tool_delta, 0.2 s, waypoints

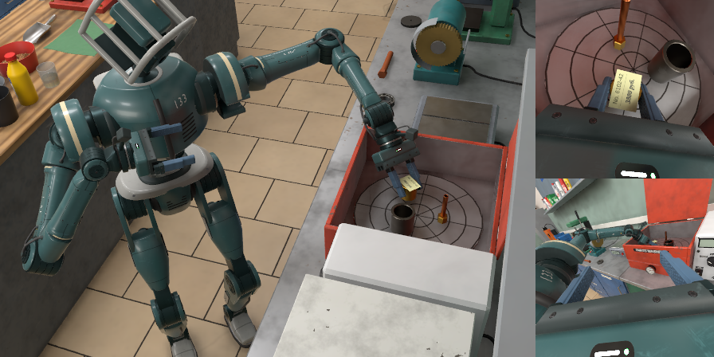R -277 892 1100, 94 8 35, 34 7 -94, 110. L 278 1121 1133, 33 71 -63, -88 -1 -47, 44. Camera 1254, -6 68 73, 100 8 0

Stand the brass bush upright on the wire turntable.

R500500500 L499500501500500501485
